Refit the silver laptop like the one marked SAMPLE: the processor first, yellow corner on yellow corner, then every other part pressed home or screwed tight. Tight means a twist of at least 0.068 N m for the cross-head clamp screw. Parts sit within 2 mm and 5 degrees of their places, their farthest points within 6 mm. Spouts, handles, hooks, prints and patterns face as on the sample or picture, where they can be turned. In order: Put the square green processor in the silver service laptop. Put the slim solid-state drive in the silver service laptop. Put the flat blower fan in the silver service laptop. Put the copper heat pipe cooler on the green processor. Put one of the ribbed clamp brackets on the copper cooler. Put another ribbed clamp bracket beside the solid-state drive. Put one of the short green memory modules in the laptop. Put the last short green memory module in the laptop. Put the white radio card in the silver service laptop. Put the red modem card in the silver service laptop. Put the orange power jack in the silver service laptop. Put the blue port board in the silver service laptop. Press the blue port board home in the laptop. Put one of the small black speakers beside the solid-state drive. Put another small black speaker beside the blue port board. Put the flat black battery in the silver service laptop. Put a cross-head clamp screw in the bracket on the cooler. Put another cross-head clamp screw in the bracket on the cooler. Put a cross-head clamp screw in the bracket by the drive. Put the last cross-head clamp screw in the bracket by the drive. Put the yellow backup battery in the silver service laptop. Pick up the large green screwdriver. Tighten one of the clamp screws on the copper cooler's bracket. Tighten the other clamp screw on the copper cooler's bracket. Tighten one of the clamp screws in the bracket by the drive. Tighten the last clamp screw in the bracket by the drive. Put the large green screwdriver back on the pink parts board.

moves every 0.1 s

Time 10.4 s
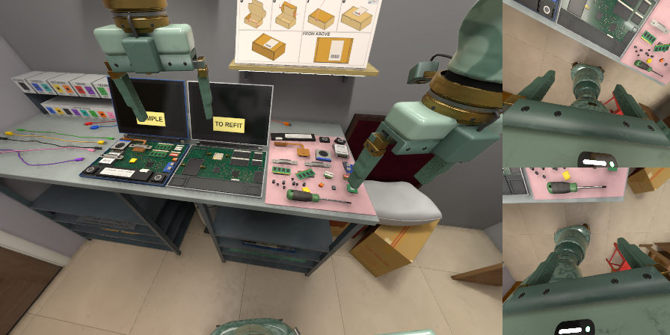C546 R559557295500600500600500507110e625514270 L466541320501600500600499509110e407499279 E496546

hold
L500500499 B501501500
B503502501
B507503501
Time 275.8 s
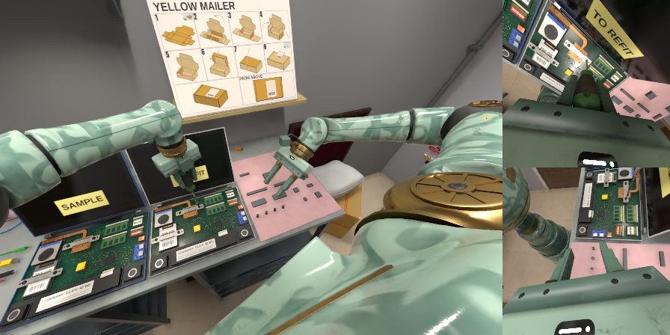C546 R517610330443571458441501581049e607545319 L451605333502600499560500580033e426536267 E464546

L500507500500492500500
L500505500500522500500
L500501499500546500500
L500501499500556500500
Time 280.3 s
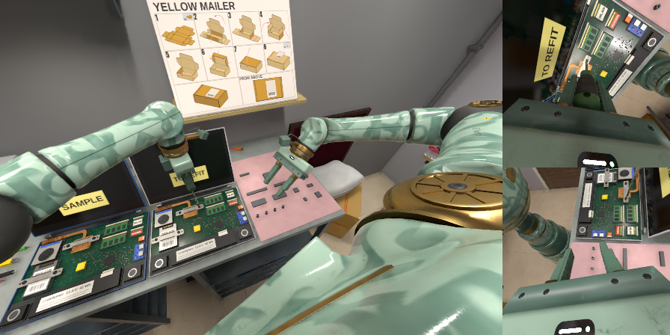C546 R517610330443571458441501581049e607545319 L451605333499600500563500422033e424545266 E464546

L500499499500443500500
L500499499500443500500e501489500
L500499499500443500500
L500499499499443500500
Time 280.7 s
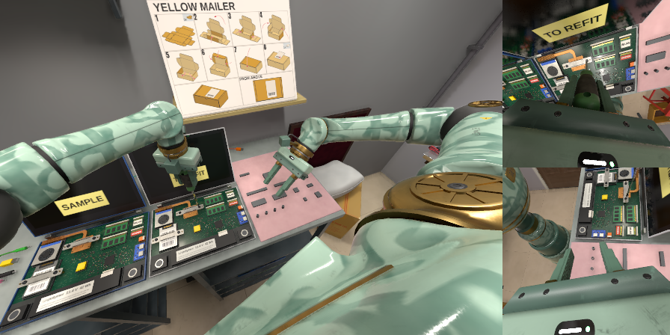C546 R517610330443571458441501581049e607545319 L451605333500600499600500498033e425541267 E464546

L500499500499443500500
L501499500500443501500e503488500
L501499499500442501500
L500500499500446500500
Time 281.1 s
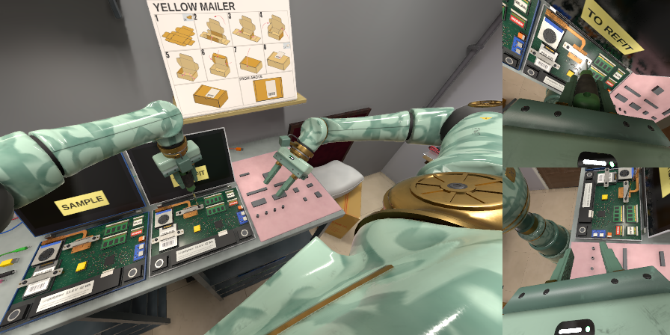C546 R517610330443571458441501581049e607545319 L451605333501600498566500575033e426537267 E464546

L500503500500467500500
L500506500500493500500
L500505499500522500500
L500501499500545500500e499508500
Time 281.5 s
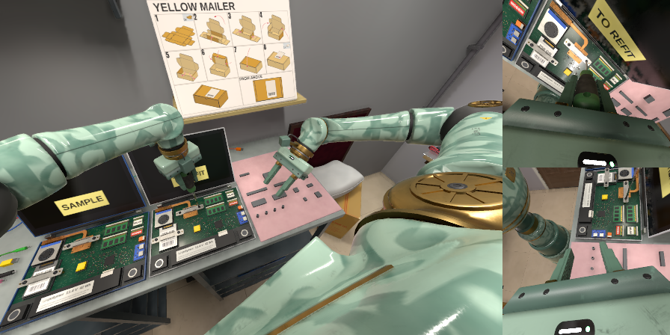C546 R517610330443571458441501581049e607545319 L451607333501600499570500571033e426538267 E464546

L499501499500556499500
L499501499500558499500
L499501499500558500500e498508499
L499501499500558500500
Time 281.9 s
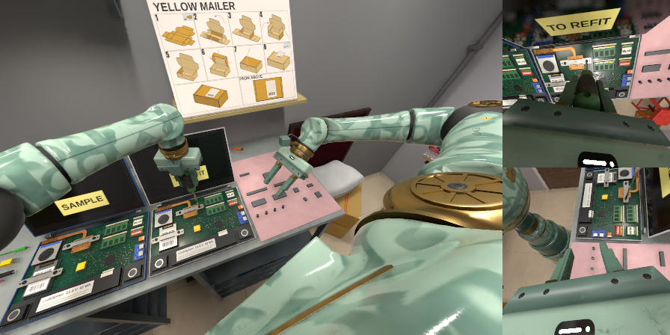C546 R517610330443571458441501581049e607545319 L451607333500600499600500493033e425541267 E464546

L499501500500558500500
L499501500500558500500
L499501500500557500500
L500501499501557500500e498507500
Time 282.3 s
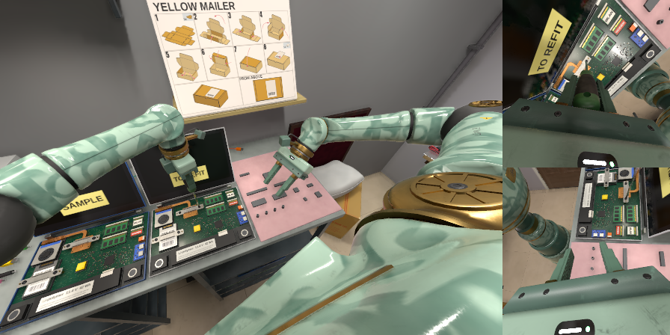C546 R517610330443571458441501581049e607545319 L451607333500600499559500419033e425546267 E464546

L499501499501558500500
L499501500501558500500
L499501500500558500500
L499501500500556500500
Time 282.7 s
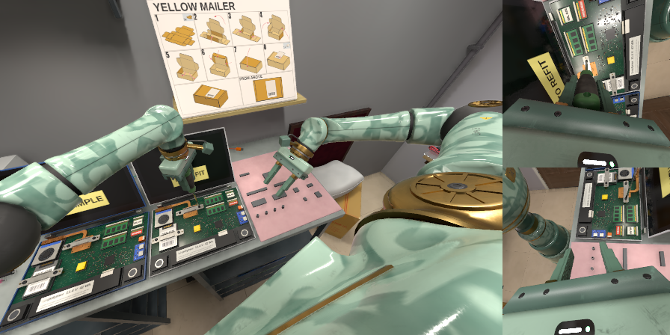C546 R517610330443571458441501581049e607545319 L451607333500600500477500403033e424550266 E464546

L500501500501542500500
L500499499500484500500
hold
hold
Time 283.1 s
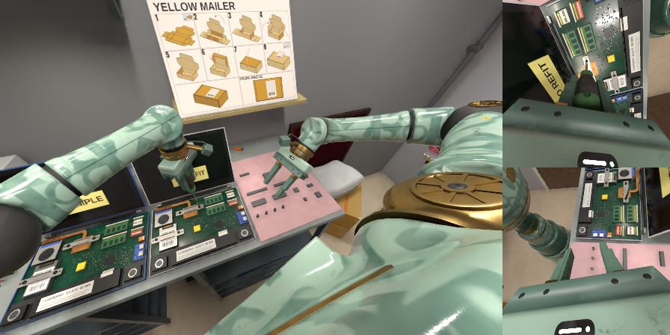C546 R517610330444571458441501581049e607545319 L451607333500600501481501402033e424550265 E464546

hold
hold
L500500500500514500500
L500501500500525500500
L500501500500518501500
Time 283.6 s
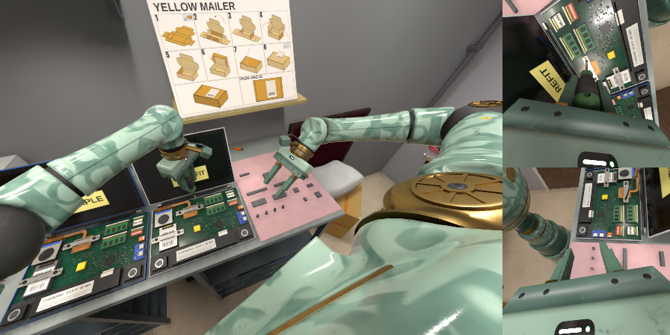C546 R517610330443571458441501581049e607545319 L451607333500600500463500407033e424551266 E464546

hold
L499501500500502500500
hold
hold
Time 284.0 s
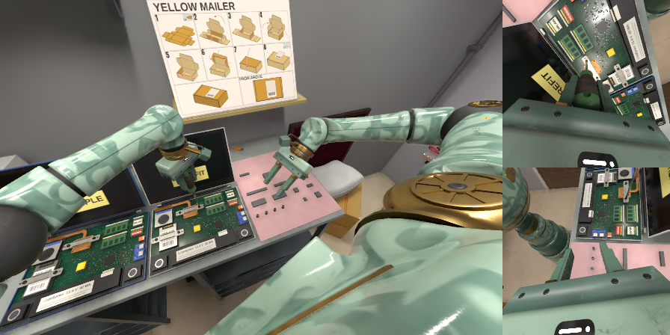C546 R517610330443571458441501581049e607545319 L451607333500600500458500409033e424552266 E464546

L499500500500498501500
L499499500500495501500
L499490500
L499482499501496500500
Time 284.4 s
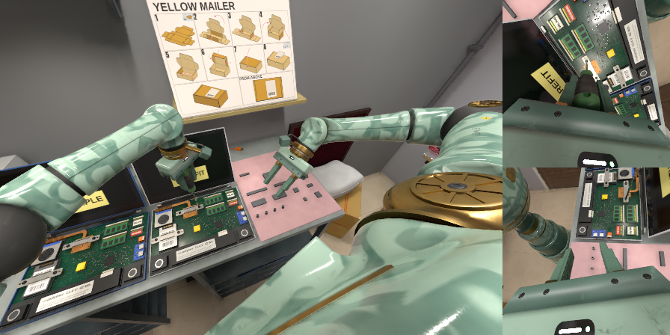C546 R517610330444571458441501581049e607545319 L451606333500600500462500408033e424550266 E464546

L498482495501481500500
L495487490500464501500e487483496
L494493489500455500500e485483494
L494496488500452500500
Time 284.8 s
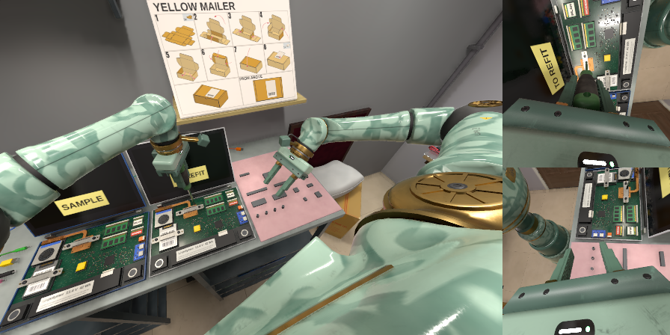C546 R517610330443571458441501581049e607545319 L449600330499600501507501400033e419544264 E464546

L494498488500451500500
L494499488500451500500
L494499488499450500500
L494498488499451500500
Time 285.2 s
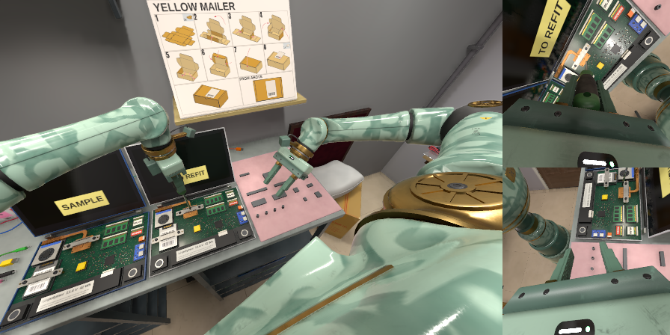C546 R517610330443571458441501581049e607545319 L446600325499600500573501432033e414539261 E464546

L495499488500450500500
L494499488500450500500
L494499488500451500500
L494499488500451501500e495480494
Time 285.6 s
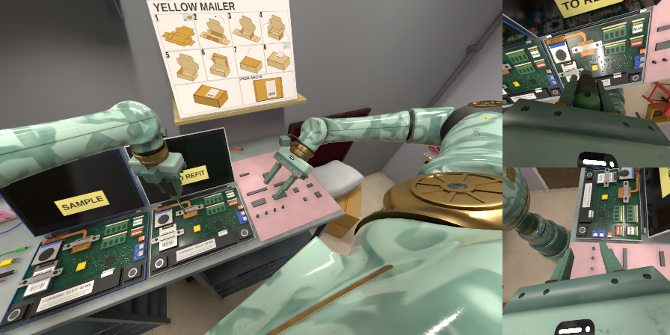C546 R517610330443571458441501581049e607545319 L444600320499600499600501500033e410532258 E464546

L495499488500451500500e496479494
L494499488500451500500e495479492
L494499488500450500500
L494499488500450500500
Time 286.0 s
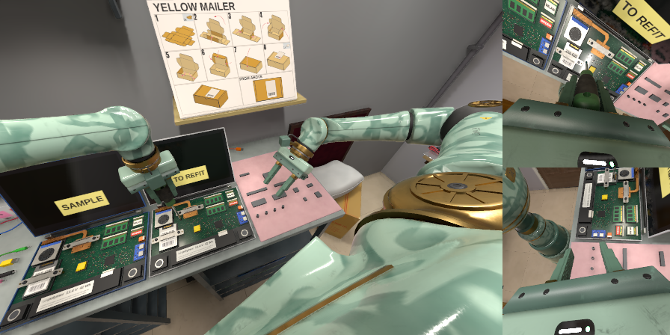C546 R517610330443571458441501581049e607545319 L442600315500600499573501569033e408523255 E464546

L494500487500453500500
L494502487500456500500
L493505487500468500500
L494508488500483500500
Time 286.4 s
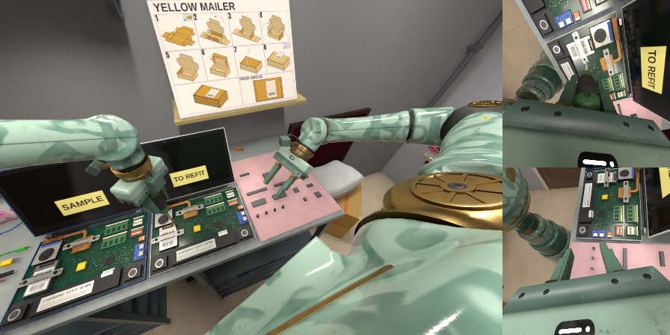C546 R517610330443571458441501581049e607545319 L439601310501600499519500598033e407516252 E464546

L497505493500493500500
L499501497
hold
hold
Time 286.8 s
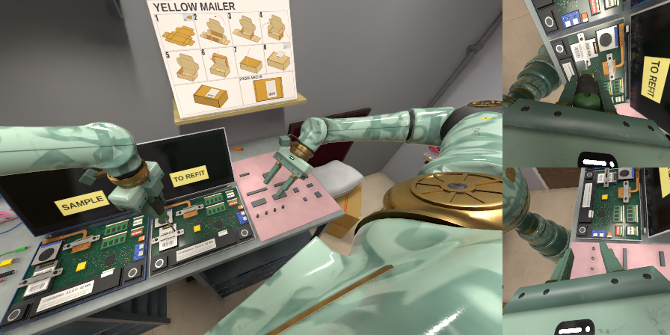C546 R517610330444571458441501581049e607545319 L438603308501600499512500599033e406516251 E464546

L502501501500488500500
L504503502500475500500
L504504501500470500500
L504504501500472501500
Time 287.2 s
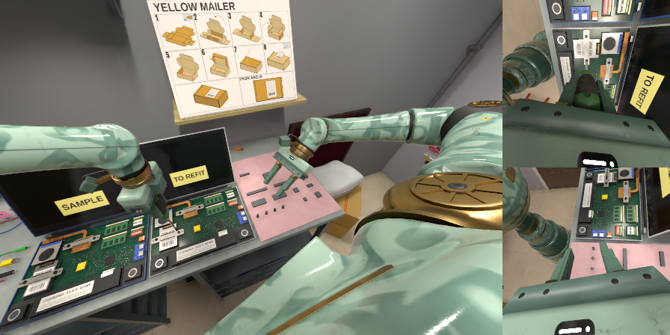C546 R517610330444571458441501581049e607545319 L439604308502600500482501598033e409514252 E464546

L502504500500483500500
L501504500501495500500
L500504500
L500504499500500500500
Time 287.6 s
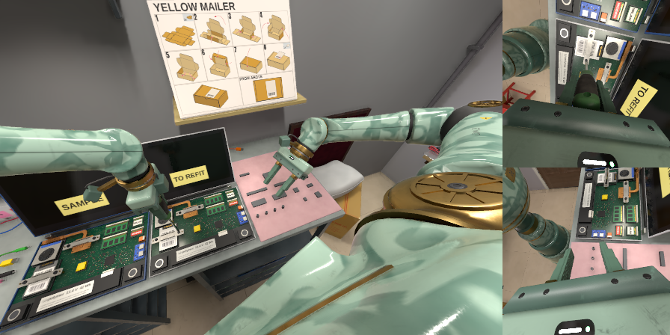C546 R517610330444571458441501581049e607545319 L440606309501600500468500595033e410514254 E464546

hold
hold
L500501500500501500500
L500502500500506500500
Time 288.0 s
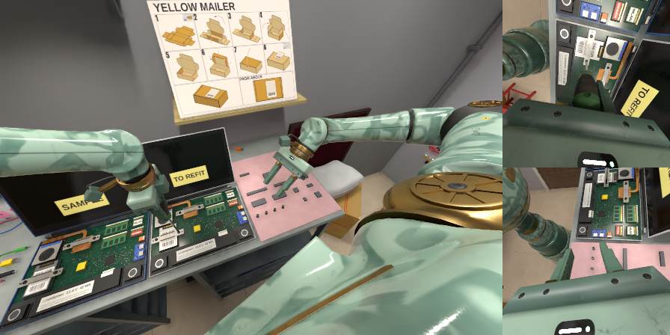C546 R517610330443571458441501581049e607545319 L440607309501600500469501595033e410514254 E464546

L500502500500525499500
L500502499500545499500
L500502499500555499500e488518498
L500502500500558499500
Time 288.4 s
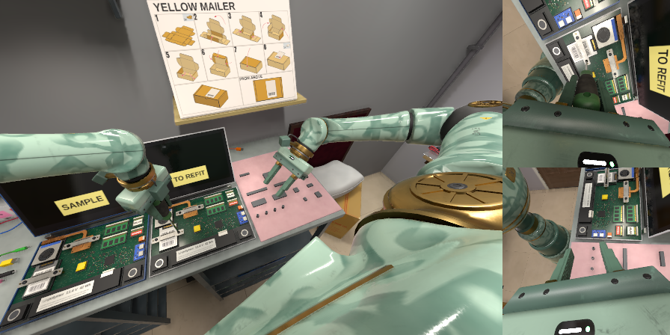C546 R517610330444571458441501581049e607545319 L440606308501600499534501594033e407519253 E464546

L500502500500558499500
L499502500500557499500
L499502500500557499500
L500501500500558499500
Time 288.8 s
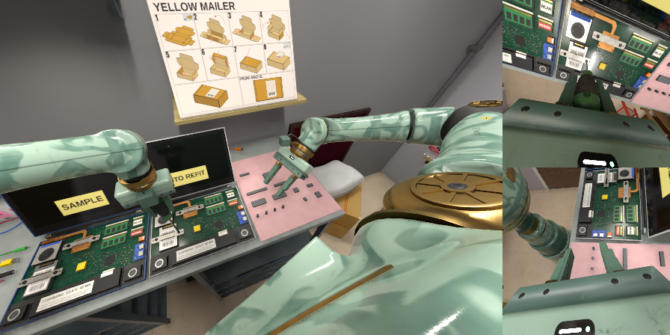C546 R517610330444571458441501581049e607545319 L440607308500600499594501534033e402528252 E464546

L500501500500558499500
L500501500500557499500
L500501500500558499500
L500501500500557499500
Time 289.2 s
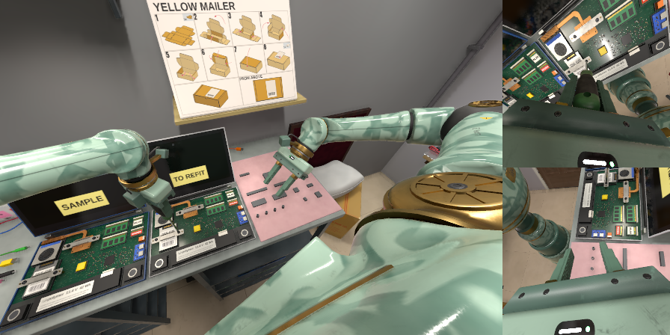C546 R517610330443571458441501581049e607545319 L440607309499600499586500449033e400536251 E464546

L500501500500557500500
L500501500500557500500
L499501500500558499500
L499501500500558499500
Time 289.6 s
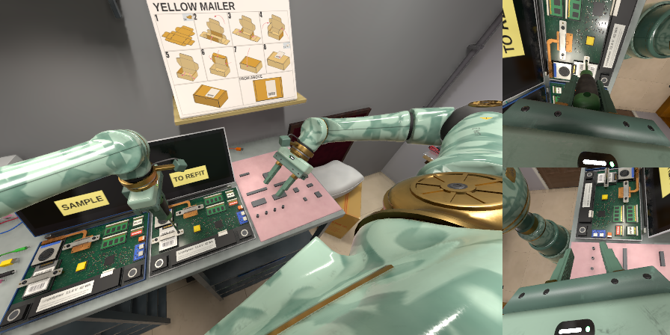C546 R517610330443571458441501581049e607545319 L439607309499600499517500402033e399543250 E464546

L500501500500558499500
L500501500501558500500
L500501499501558500500
L500501500500558500500
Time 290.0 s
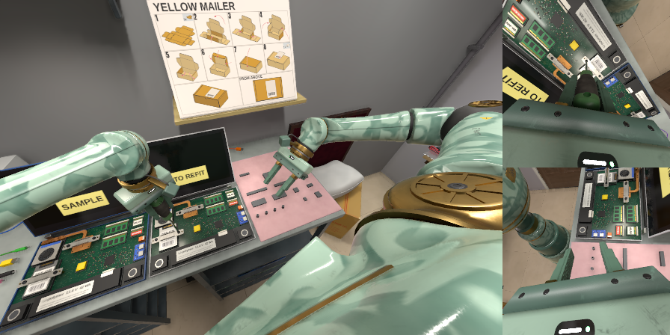C546 R517610330443571458441501581049e607545319 L439607308499600501436500423033e398550249 E464546

L500501500500558499500
L500501500500558499500
L500501500501558499500
L500501500501558499500
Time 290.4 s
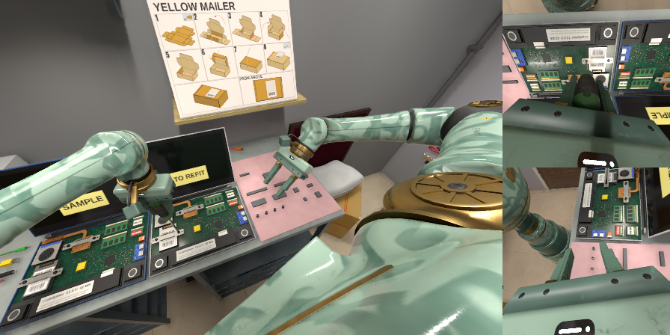C546 R517610330443571458441501581049e607545319 L439607309500600501400500500033e399557248 E464546

L500501500501558499500
L500501500500554500500
L501501500500533500500
hold
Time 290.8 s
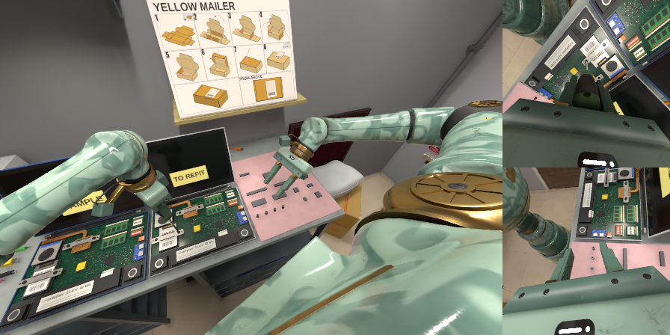C546 R517610330443571458441501581049e607545319 L439607308501600500419500558033e400562248 E464546

L500501500501502500500
hold
hold
L500497500500500500500
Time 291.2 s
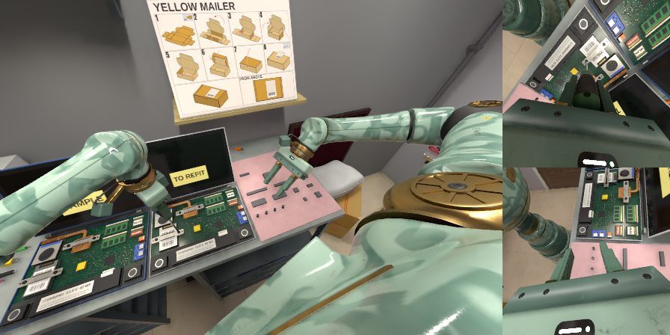C546 R517610330443571458441501581049e607545319 L439607308501600500419500559033e400562248 E464546

L500494499501497500500
L501494499501477500500
L501497499500455500500
L500499500500445500500
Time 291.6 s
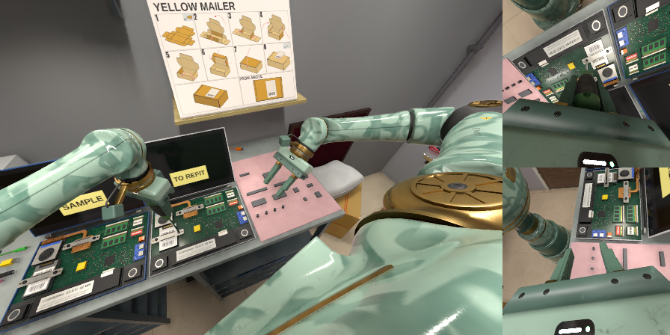C546 R517610330443571458441501581049e607545319 L440605308501600501402500518033e399558248 E464546

L499499500500443500500
L499499500500443500500
L500499499500443500500
L500499499500443501500
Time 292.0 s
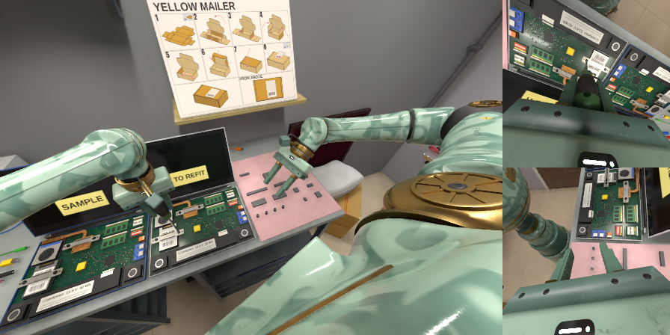C546 R517610330444571458441501581049e607545319 L439605308500600501423501436033e398551248 E464546

L500499500500442501500
L500499500500443500500
L500499500500442500500
L500499499500442500500
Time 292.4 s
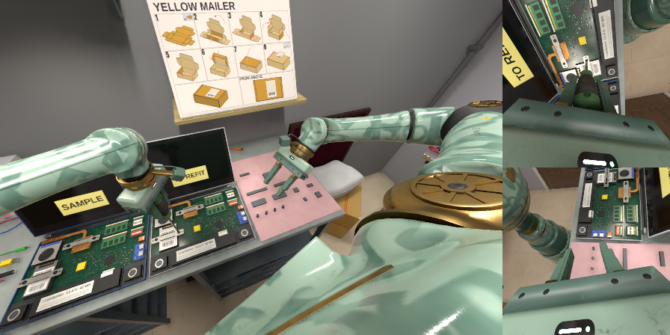C546 R517610330444571458441501581049e607545319 L439605308499600500500500400033e398543250 E464546

L500499499500442500500
L501499499500443500500
L501499500500444501500
L500499500500443501500
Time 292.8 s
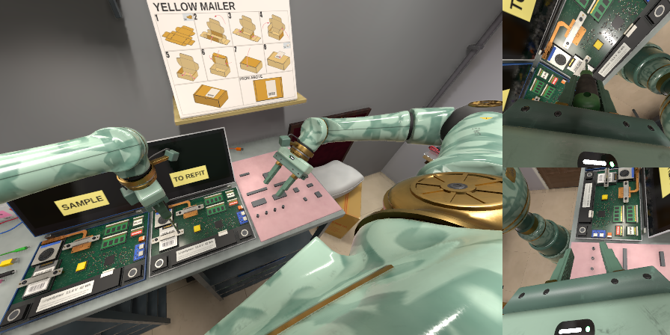C546 R517610330444571458441501581049e607545319 L440605309499600499576500435033e400535251 E464546

L500499499500443500500
L500499499500443500500
L500499500500443500500
L500499500501443500500
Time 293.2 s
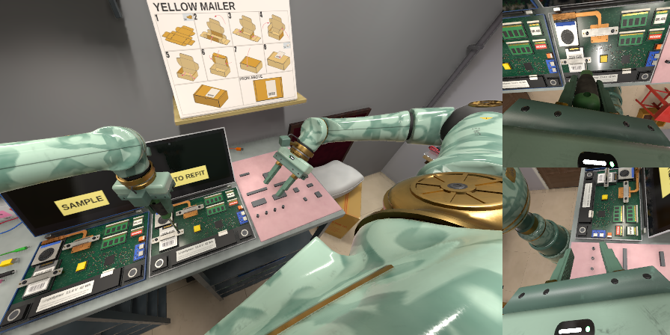C546 R517610330444571458441501581049e607545319 L439605308500600498599500517033e402528252 E464546

L500499499500442501500
L501499499500442501500
L500499500500447500500
L500503500500468500500
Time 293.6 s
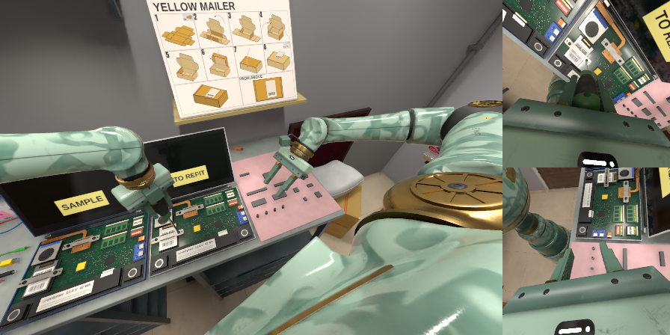C546 R517610330443571458441501581049e607545319 L439605309501600499557500582033e405521252 E464546

L500506499500493500500
L500505499500522500500
L500501499500546500500
L500501499500556499500
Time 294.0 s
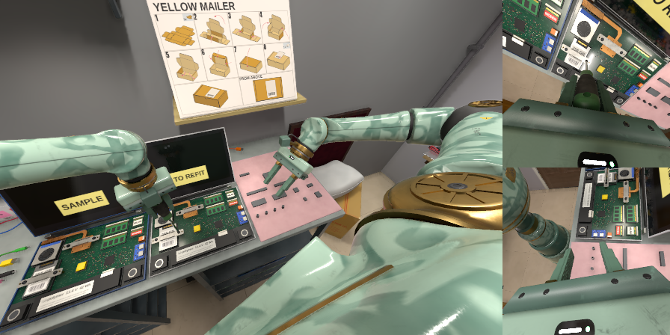C546 R517610330443571458441501581049e607545319 L440607308500600499585501553033e404524253 E464546

L499501500500557499500
L500501500500558499500
L500501500500558499500
L500501499500559499500
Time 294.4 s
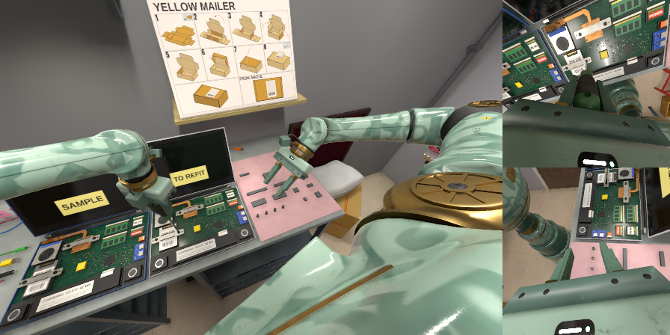C546 R517610330443571458441501581049e607545319 L439607308499600499595500469033e401532251 E464546

L500501499500557499500e495514497
L500501500500557500500
L500501500500558500500
L500501500500558499500
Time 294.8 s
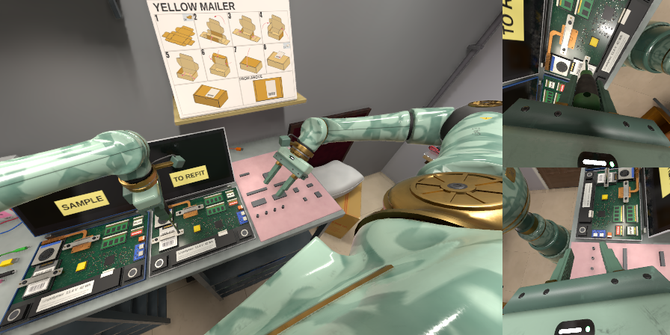C546 R517610330443571458441501581049e607545319 L439607308498600500538500407033e399539251 E464546

L500501500500558499500
L500501499500558499500
L500501499500557499500
L500501499500558500500
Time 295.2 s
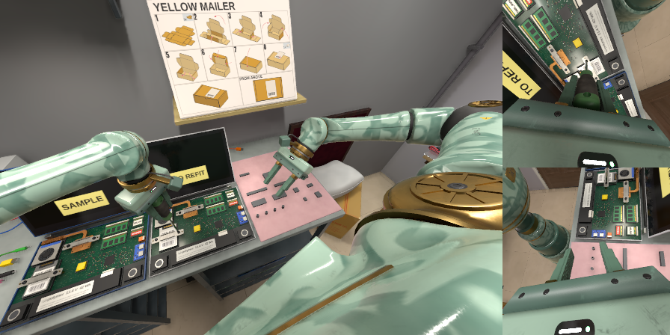C546 R517610330444571458441501581049e607545319 L439607308499600501454500411033e398546249 E464546

L500501499500558500500
L500501499500558499500
L500501500500557499500
L500501500500557500500
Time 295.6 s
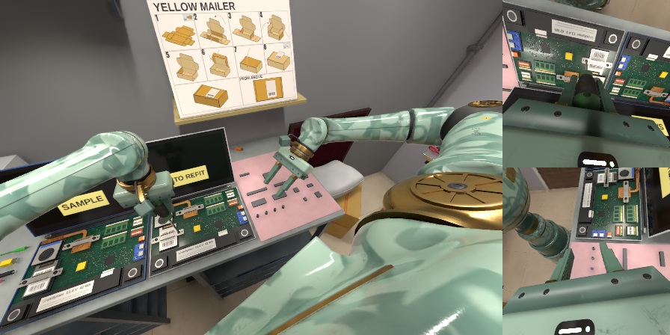C546 R517610330444571458441501581049e607545319 L439607308500600501402500479033e398553248 E464546

L500501499500558500500
L500501499500557499500
L500501499500553499500
L500501499500534500500
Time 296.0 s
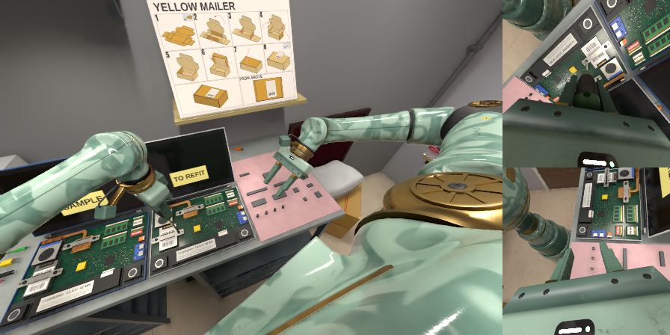C546 R517610330444571458441501581049e607545319 L439607308501600501417500555033e399559247 E464546

L500501500500512500500
hold
hold
L500497499500501500500
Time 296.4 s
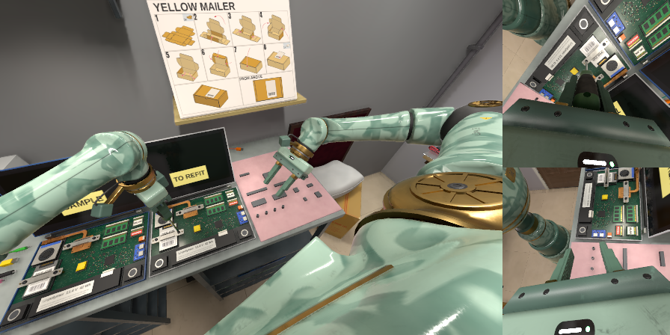C546 R517610330444571458441501581049e607545319 L439607308501600501419500559033e399560247 E464546

L500493499500498500500
L500494500500477500500
L500497500500454500500
L500499500500444500500
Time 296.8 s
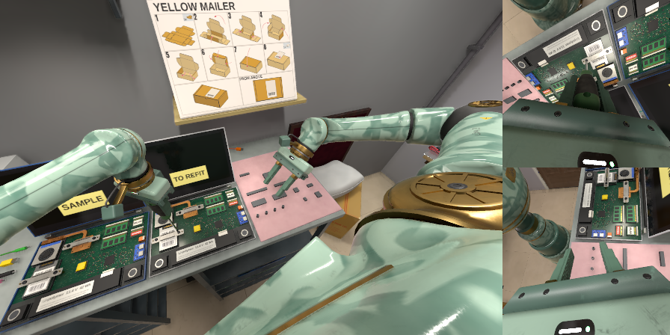C546 R517610330443571458441501581049e607545319 L439605308501600501402500518033e398556248 E464546

L500499499500443500500
L500499499500443501500
L500499500500442501500
L500499500500443500500
